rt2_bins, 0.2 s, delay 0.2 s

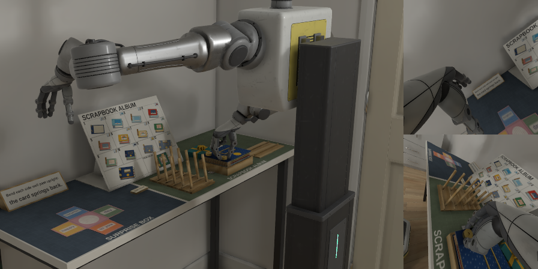R 413 -231 72, -2 0 -100, 69 72 -1, 17, tips 16 34 134, 26 69 135, 6 66 134, -11 47 60. L 574 418 339, 0 0 -100, -100 0 0, 104, tips 9 10 133, 25 -112 135, 6 -113 135, -11 -113 131. Base. Camera -759 1418 766, 59 -76 -29, -79 -62 0

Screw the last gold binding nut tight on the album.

0 128 129 128 129 129 112 211 128 125 129 128 129 128 128 129 128 128 128 128 128 129 127 128 128 128 0 128 128 128 128 128 128 128 128 128 128 128 128 128 128 128
